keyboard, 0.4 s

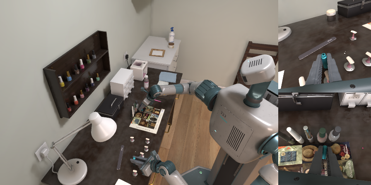R 15 1055 1137, -40 88 24, 52 1 85, 12. L -32 1060 680, -70 48 53, 61 0 79, 15. Camera 1094, 0 62 79, 100 0 0

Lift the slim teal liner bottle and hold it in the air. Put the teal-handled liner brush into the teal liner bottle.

R> a6 r80 s31 k1 q6 x5 L> d1 r26 x6
